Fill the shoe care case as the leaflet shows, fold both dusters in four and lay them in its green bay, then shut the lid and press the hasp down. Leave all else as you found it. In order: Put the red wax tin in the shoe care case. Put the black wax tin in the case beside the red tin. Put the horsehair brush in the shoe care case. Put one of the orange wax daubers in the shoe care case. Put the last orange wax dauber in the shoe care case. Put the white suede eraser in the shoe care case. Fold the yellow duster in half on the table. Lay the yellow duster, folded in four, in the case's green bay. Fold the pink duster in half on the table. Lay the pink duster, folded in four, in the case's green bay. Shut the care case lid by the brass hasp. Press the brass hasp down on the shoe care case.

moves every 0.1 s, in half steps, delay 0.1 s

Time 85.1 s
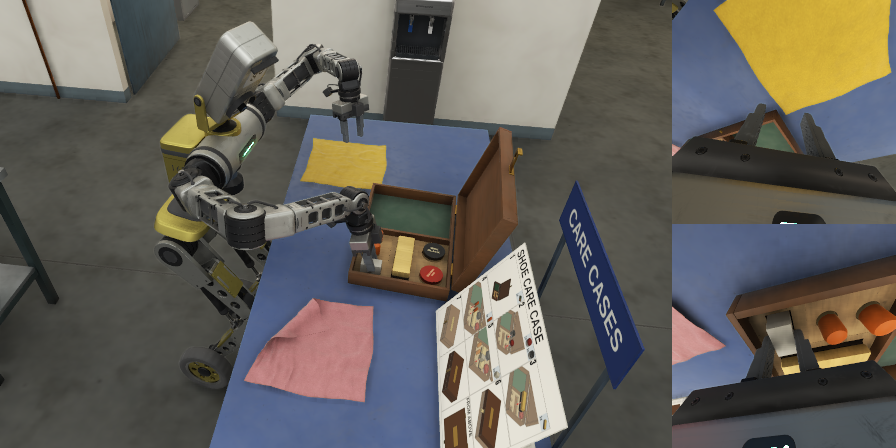C541 R531748490529596493522500598028e456683454 L519720602513598485576500564050e486686675

R500514500
R500512500
hold
R500506500500500500510
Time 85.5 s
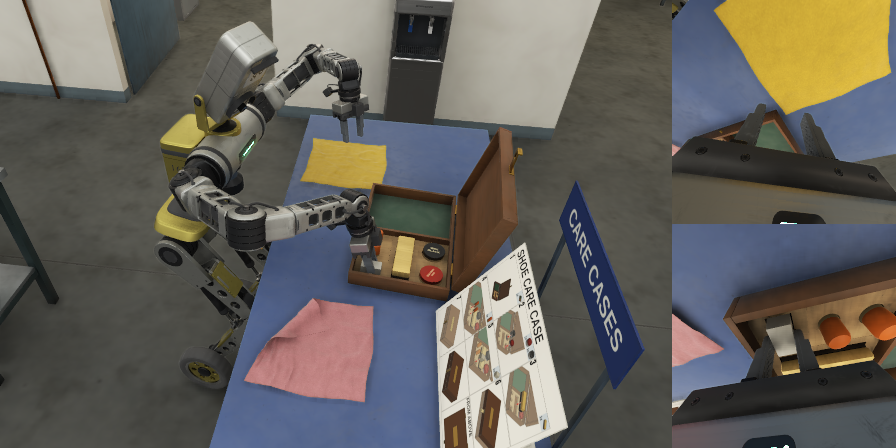C541 R531750490529595493522500598028e456684454 L519720602513598485576500564050e486686675

R500506500500500500507
hold
hold
hold
hold
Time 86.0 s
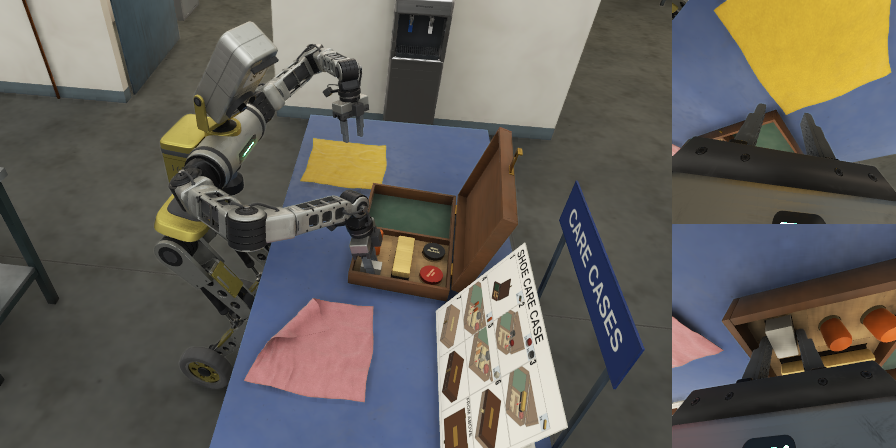C541 R531751490529595493521500598035e456685454 L519720602513598485576500564050e486686675

R500484500 L491506489500508500490
R498464501500498500505e491480501 L480514477500518500500
R489448505500490500500e484474498 L466524462497530499500
R476444511500480500500 L453532449497542499500
